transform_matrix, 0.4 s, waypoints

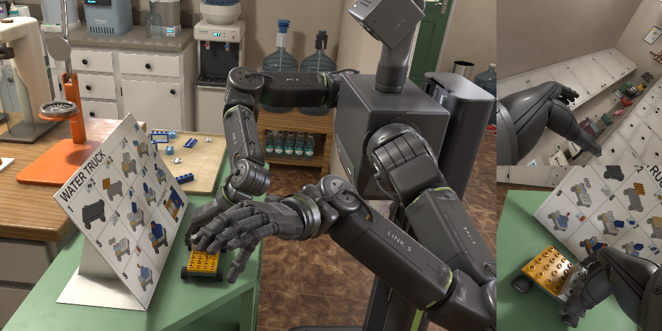R 459 128 51, -1 -2 -100, 100 -7 0, 49, tips 13 -3 104, 12 82 105, 5 37 62, -8 34 55, -18 33 50. L 420 519 337, 66 56 -50, -38 -32 -87, 81, tips 13 10 103, 18 -89 104, 3 -90 105, -11 -90 102, -24 -88 86. Base. Camera 410 932 690, -5 -88 -47, -100 3 4
right matrix: 0.074 0.997 -0.006 0.459 0.997 -0.074 -0.016 0.128 -0.016 -0.005 -1.000 0.051; gripper: 0.049; thumb: 0.013 -0.003 0.104; index: 0.012 0.082 0.105; middle: 0.005 0.037 0.062; ring: -0.008 0.034 0.055; little: -0.018 0.033 0.050
left matrix: 0.646 -0.380 0.662 0.420 -0.764 -0.325 0.558 0.519 0.003 -0.866 -0.500 0.337; gripper: 0.081; thumb: 0.013 0.010 0.103; index: 0.018 -0.089 0.104; middle: 0.003 -0.090 0.105; ring: -0.011 -0.090 0.102; little: -0.024 -0.088 0.086
base: 0.000 0.000 0.000

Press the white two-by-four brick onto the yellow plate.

right matrix: 0.074 0.997 0.000 0.459 0.997 -0.074 -0.002 0.127 -0.002 0.000 -1.000 0.074; thumb: 0.013 -0.002 0.104; ring: -0.008 0.034 0.056; little: -0.017 0.033 0.049
left matrix: 0.646 -0.380 0.662 0.420 -0.764 -0.324 0.558 0.519 0.002 -0.866 -0.500 0.337; middle: 0.003 -0.089 0.105
